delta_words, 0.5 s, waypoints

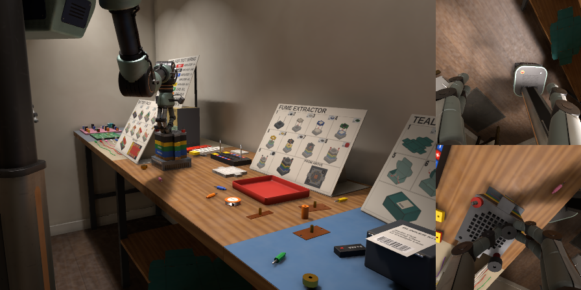R -208 182 1377, 0 100 0, -38 0 -93, 19, tips 0 -19 145, 12 16 146, -12 18 147. L -758 129 1278, 0 100 0, 99 0 -14, 126, tips 0 75 145, 12 -74 147, -12 -74 147. Base. Camera 350, 0 18 98, 100 0 0

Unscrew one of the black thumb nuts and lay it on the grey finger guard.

R up 20 cw 4 open 9t500496500i500505500m500504500 L right 0 tipaway 0 B500500500
